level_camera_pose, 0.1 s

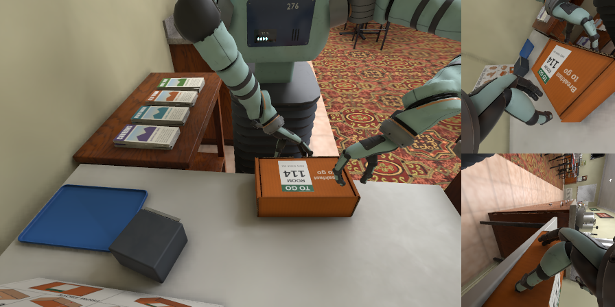R 152 505 521, -1 81 -59, 100 4 4, 81, tips 13 -11 103, 18 89 104, 3 90 105. L 250 414 372, -3 98 -20, 100 2 -3, 35, tips 13 -16 104, 17 -63 105, 4 -63 105. Base. Camera 1324, -4 66 75, 100 6 0
R538626380499581441600504504081t500500500i500500500m500500500 L563604343497598480600502497035t500500500i500500500m500500500 B500500500

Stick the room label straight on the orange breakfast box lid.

R538626375495581441600504498081 L563604343497598480600502497034
